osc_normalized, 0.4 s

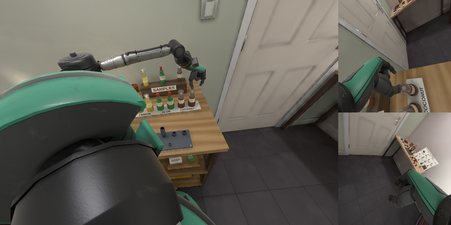R 390 -371 272, 0 0 -100, 98 18 0, 10, tips 15 29 125, 15 65 125, 6 43 74, -10 40 66, -21 39 59. L 473 439 130, 0 0 -100, -99 12 0, 22, tips 15 -21 124, 15 -73 126, 6 -43 74, -10 -40 65, -22 -39 59. Base. Head 57 42. Camera 94 69 466, 33 62 -71, 83 -55 -10

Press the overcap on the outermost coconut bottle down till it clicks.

[0.000, 0.000, 0.000, 0.000, 0.000, 0.000, 0.79, 0.000, 0.000, 0.000, 0.000, 0.000, 0.000, 0.000, 0.000, 0.000, 0.000, 0.000, 0.000, 0.000, 0.000, 0.000, -0.004, -0.003, -0.094, 0.000, 0.000, 0.000, 0.53, 0.000, 0.000, 0.000, 0.000, 0.000, 0.000, 0.000, 0.000, 0.000, 0.000, 0.000, 0.000, 0.000, 0.000, 0.000, 0.000, 0.000, 0.000, 0.000, 0.000]
